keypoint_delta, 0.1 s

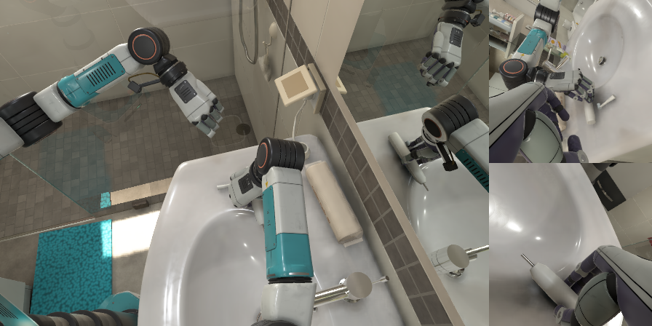R 18 708 286, 26 94 22, -92 31 -24, 26, tips 15 25 122, 21 66 123, 4 66 123, -12 63 120, -28 62 108. L -88 599 429, 38 92 6, -48 14 86, 9, tips 18 -28 104, 17 -68 105, 6 -36 87, -9 -31 78, -18 -32 70. Camera 1633, -1 88 48, 100 1 0

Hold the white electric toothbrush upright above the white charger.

R499500500485505496516495505t502520493i500492498m500495498r500497499l500502500 L499500500t499501500i500500500m499500500r500500499l501500501
